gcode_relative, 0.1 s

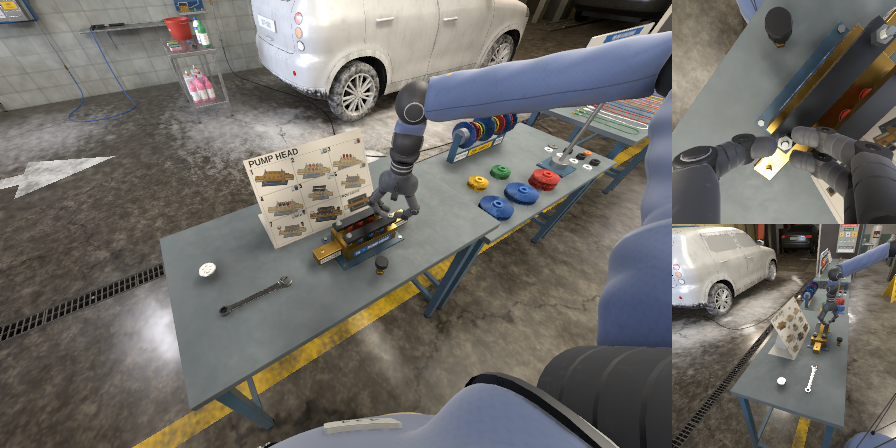R 667 -353 106, 0 1 -100, 60 80 1, 15, tips 0 -20 159, 15 18 160, -15 17 160. Base. Head -15 46. Camera 134 -28 696, 67 -18 -72, -26 -97 0

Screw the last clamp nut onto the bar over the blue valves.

G91 G1 X0.5 Y-0.2 Z-0.1 A0.0 B-0.2 C10.3 S15.1
